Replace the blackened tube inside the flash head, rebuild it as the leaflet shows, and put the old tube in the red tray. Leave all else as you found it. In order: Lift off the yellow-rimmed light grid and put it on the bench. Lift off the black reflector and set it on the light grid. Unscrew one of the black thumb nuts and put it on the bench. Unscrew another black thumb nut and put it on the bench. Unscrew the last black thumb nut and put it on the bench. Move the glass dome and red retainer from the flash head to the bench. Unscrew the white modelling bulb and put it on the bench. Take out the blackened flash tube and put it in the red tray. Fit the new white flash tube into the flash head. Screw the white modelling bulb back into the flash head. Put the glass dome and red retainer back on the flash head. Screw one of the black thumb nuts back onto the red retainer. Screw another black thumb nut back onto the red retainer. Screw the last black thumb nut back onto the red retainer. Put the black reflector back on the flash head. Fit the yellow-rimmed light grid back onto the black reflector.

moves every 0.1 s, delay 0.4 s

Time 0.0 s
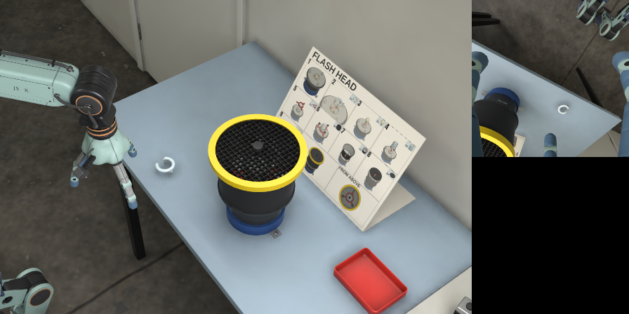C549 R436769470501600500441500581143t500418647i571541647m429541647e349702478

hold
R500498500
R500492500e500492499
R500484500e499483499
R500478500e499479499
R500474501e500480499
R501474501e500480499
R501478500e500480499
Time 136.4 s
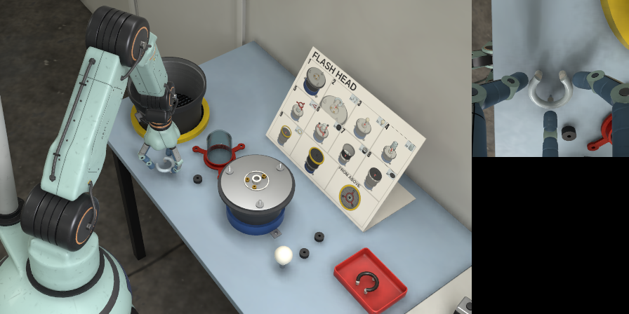C549 R452842545499600499596501529056t500464646i531518647m470517647e443703505

Rt500511496i485491494m516491493
R500499500t500516494i478487490m523487489
R500492500
R500482500m520488491
R501468499500498500500i479489491
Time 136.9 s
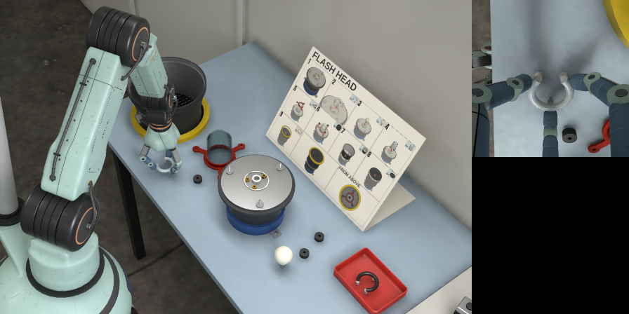C549 R452843545500600500596501529048t500468646i528516646m473516647e443703505

R503458498500496500500
R509453495500489500500
R516455492500480500500
R524459487500477500500
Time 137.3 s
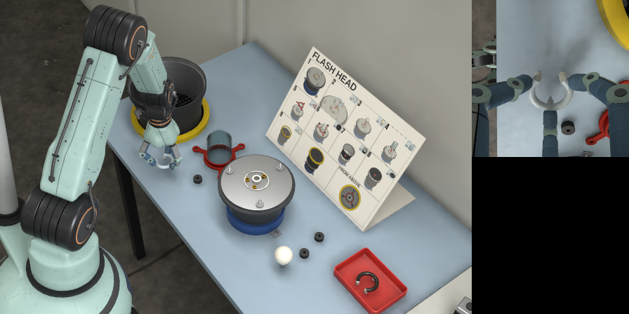C549 R452835545500600500595500531046t500469646i527515646m474515646e442698500

R531463482499476500500
R536471479499476500500
R540476478499476500500
R543482476499476500500
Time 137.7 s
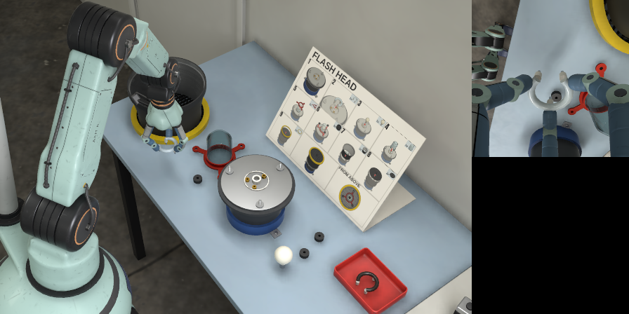C549 R459815541500600501584500554046t500469646i527515646m474515646e439688486

R543487475500476500500
R544490475500476500500
R545493474499476499500
R545496474499476499500
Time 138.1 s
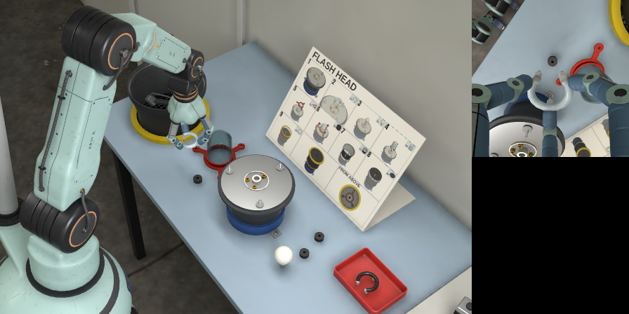C549 R476804531499600500560500580046t500469646i527515646m474515646e442684476

R545497474499475500500
R543500475500477500500
R541503476500478499500
R531506483500484499500
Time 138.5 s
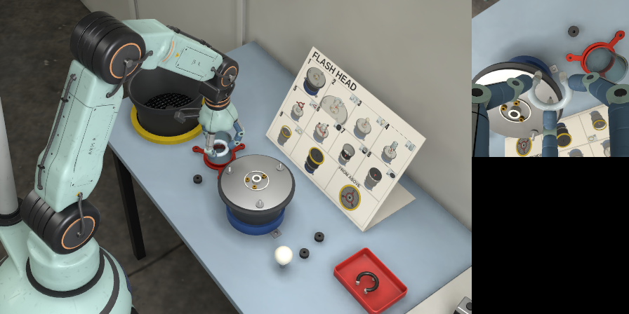C549 R495800520499600500527500596046t500469646i527515646m474515646e447684472

R519510489499490499500m520490491
R509514495499494499500
R502515499
R500509500
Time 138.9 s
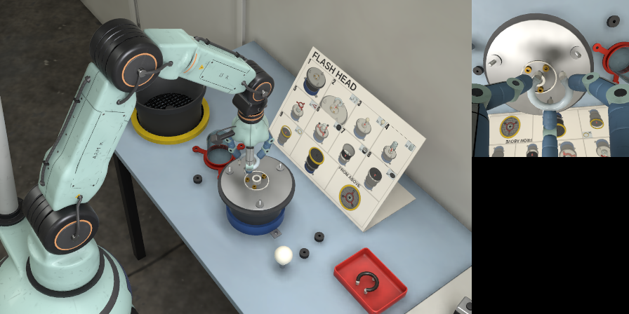C549 R512801510499600501496499600046t500469646i527515646m473515646e455687471

hold
hold
hold
R499501501
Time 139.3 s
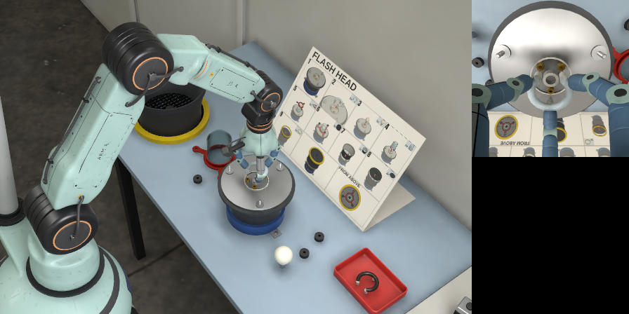C549 R514806509500600500491500600046t500469646i527515646m474515646e458690472

R499502501498500500500
R499504501
R500505501
R500505500
R500505500
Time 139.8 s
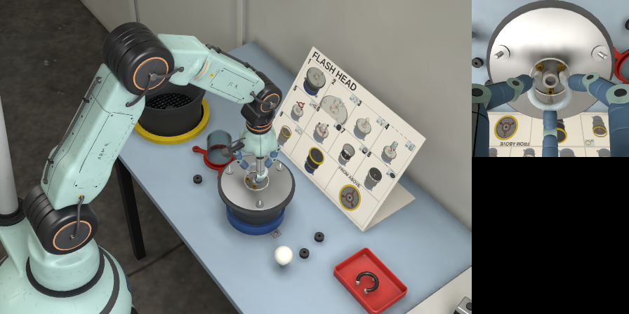C549 R514807509500600499491501600046t500469646i527515646m474515646e458690473

R500506500
R500506500
R500506500
R500506500
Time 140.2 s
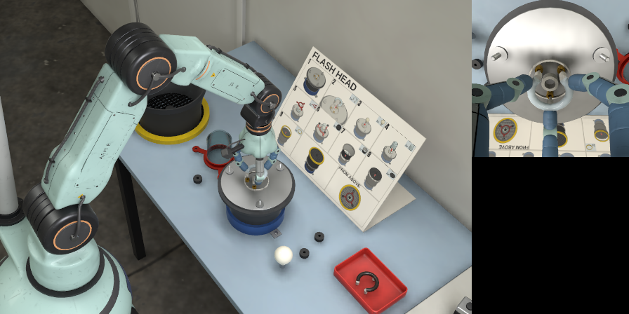C549 R514809509500600498491502600046t500469646i527515646m474515646e459691473

R500505500
R500500500i480490492m519490493
hold
hold
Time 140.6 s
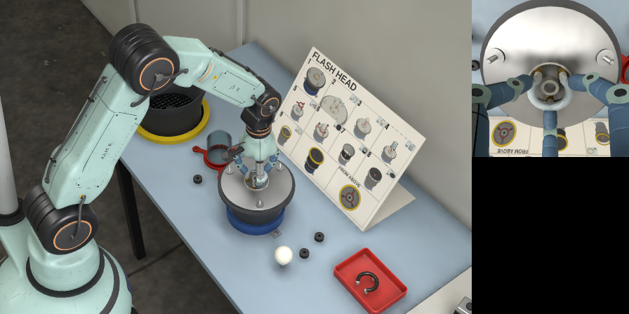C549 R514811509500600498491502600046t500469646i527515646m474515646e460692474

Rt500513495i483491493m517491494
Rt500512496i484492494m516492495
Rt500508498i489495497m511495497
Rt500505499i492496498m507496498
Rt500501500i498499500m502499500
Rt500499500i501500500m499500500
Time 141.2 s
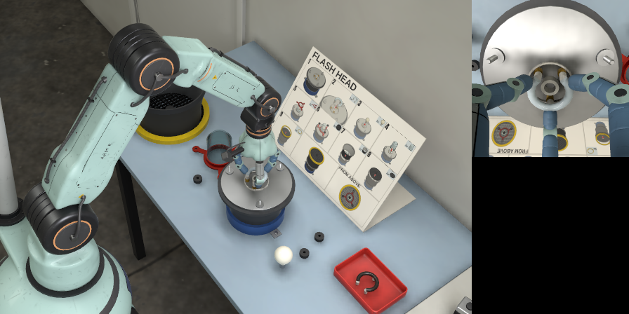C549 R514811509500600498491502600047t500469646i527516646m473515646e460692474

Rt500497500i503502500m497502500
Rt500494500i505503500m494503500
Rt500493500i505503500m494504500
Rt500496500
hold
R500497500
R500489500
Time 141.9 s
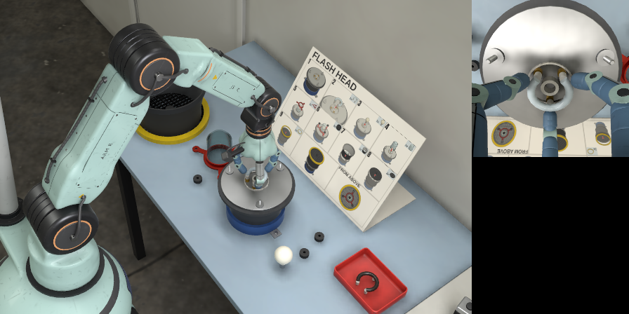C549 R514811509500600498491502600059t500462647i532518647m468518647e460692474

R500483498t500501500i498499500m502499500
R502482493t500506499i492496498m508496498
R506486485t500501500i498499500m502499500
R511490472t500508498i490495497m509495497
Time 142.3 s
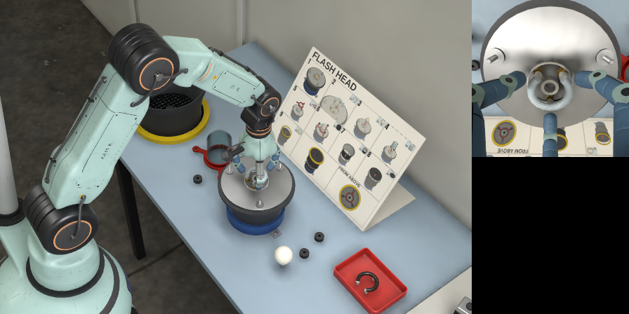C549 R514809509500600498491502600063t500461647i534519647m466520647e459691474

R514492461t500500501i502501501m499501501
R516494454
R518498452501501500500t500497501
R518503452
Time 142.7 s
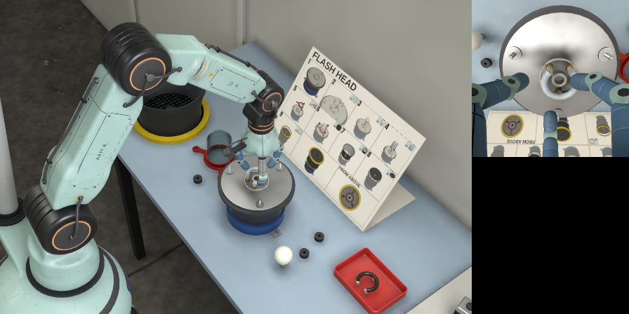C549 R517803502500600498491502600054t500464646i529517646m470517646e457688469

R516510455m499500500
R514520459500500500500
R512530466
R508537477
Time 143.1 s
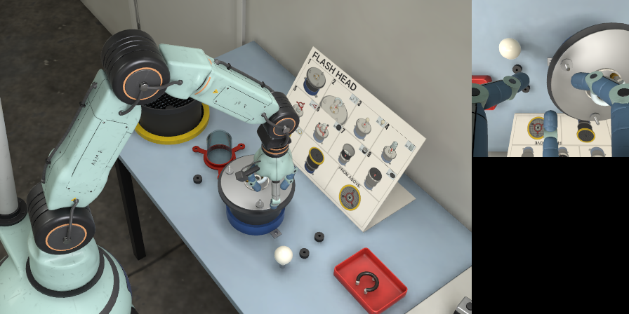C549 R524802482500600500492500600056t500464647i531518647m470518647e459687461

R505538487
R502530495
R500519499500500499500
R499509500
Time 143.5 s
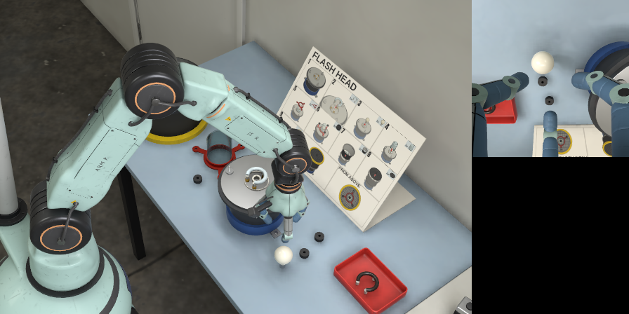C549 R530814467499600500492500600056t500464647i531518647m469518647e468692458

hold
R500500500
hold
R500502500
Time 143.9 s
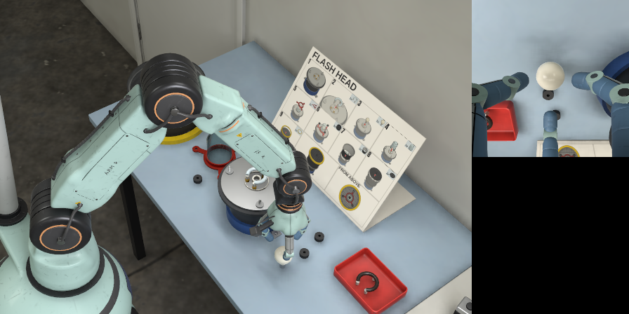C549 R530823465500600500492500600056t500464647i531518647m469518647e473696458

R500508500
R501516500
R501522500
R501523501t500505500i495497500m504498500
R500518501
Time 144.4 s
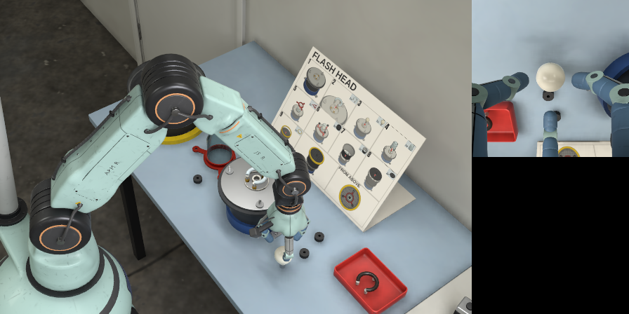C549 R530825465500600500492500600056t500464647i531518647m469518647e474697458

R500512500t500505500m504497500
R500505500t500505500i495497500m504497500
R500502500t500505500i495497500m504497500
Rt500505500i495497500m504498500
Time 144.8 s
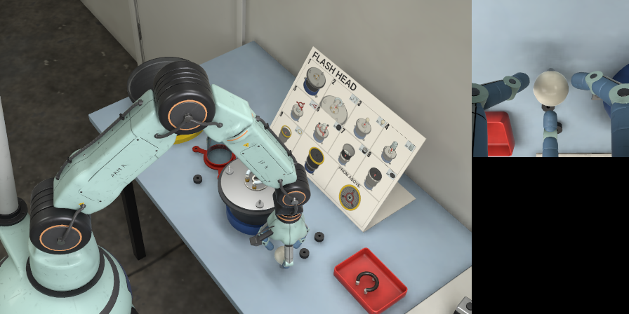C549 R531834466500600500492500600050t500467647i528516647m471517647e479702459

Rt500505500i498499500m505498500
Rt500504499i494497498m505497499
Rt500510496i486492494m513493495
R500498500t500511495i483490492m515491493
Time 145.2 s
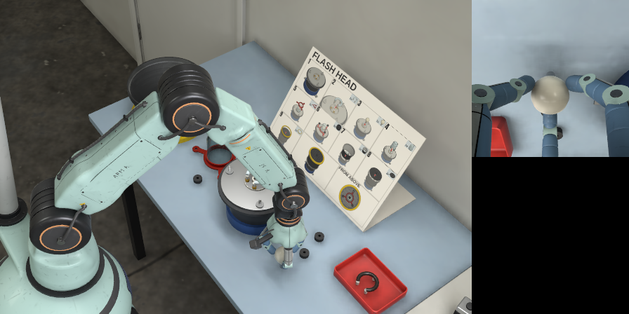C549 R531835466500600500492500600040t500472647i524514647m475514647e480703459

R500490500i485490493
R500479500500499500500
R499466501500495500500
R499456503500487500500i485491493
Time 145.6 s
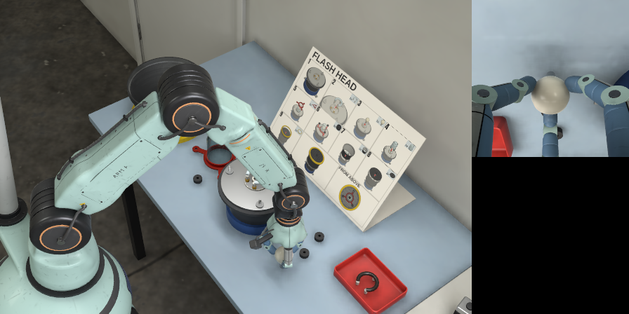C549 R531835466500600500492500600037t500474646i523514647m477514647e480703459

R498451507500475501500t500511496
R496450513500464501500t500513495i483490492m516491493
R493454520500460501500t500515494i481489490m518489491
R491459526500460501500t500516493i479488489m520489490
